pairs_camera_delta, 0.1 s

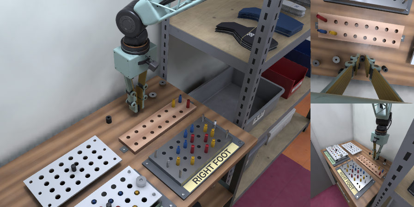R -67 1 1165, -2 74 67, -71 46 -53, 18. Base. Camera 1688, 1 -74 -68

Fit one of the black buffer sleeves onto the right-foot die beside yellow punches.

position x=+15 y=+8 z=-37 rotation rx=+0.1 ry=+0.1 rz=-0.2 grip=-3 | base forward=+0 left=+0 turn_left=+0.0
